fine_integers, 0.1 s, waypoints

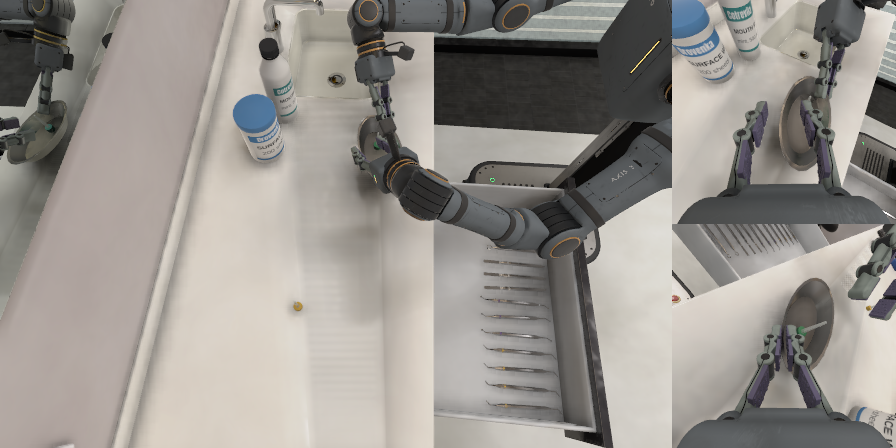R 600 112 896, -28 76 -59, 62 61 49, 5. L 632 225 962, 40 -71 -58, -86 -51 3, 44. Camera 630 663 1653, 8 -36 -93, -99 -9 -5
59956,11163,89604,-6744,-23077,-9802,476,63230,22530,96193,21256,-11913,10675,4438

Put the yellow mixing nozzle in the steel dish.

59916,11145,89711,-6796,-23090,-9792,48,66519,33513,94828,23802,-8740,11996,4438
